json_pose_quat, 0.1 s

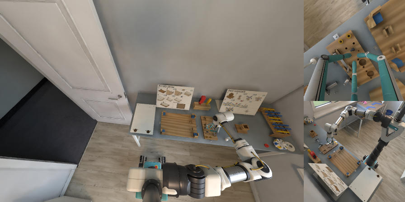R 450 -591 933, 0 1 -100, 92 39 0, 22, tips 0 -18 199, 15 8 199, -15 9 199. Base. Camera 48 -9 1983, 57 4 -82, 6 -100 -1
{"arm": {"position": [0.450, -0.591, 0.933], "rotation": [0.004, -0.551, -0.834, -0.002], "gripper": 0.022, "thumb": [0.000, -0.018, 0.199], "index": [0.015, 0.008, 0.199], "middle": [-0.015, 0.009, 0.199]}, "base": [0.000, 0.000, 0.000]}

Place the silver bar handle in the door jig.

{"arm": {"position": [0.460, -0.605, 0.936], "rotation": [0.004, -0.502, -0.865, 0.000], "gripper": 0.026, "thumb": [0.000, -0.019, 0.200], "index": [0.017, 0.009, 0.200], "middle": [-0.016, 0.010, 0.200]}}
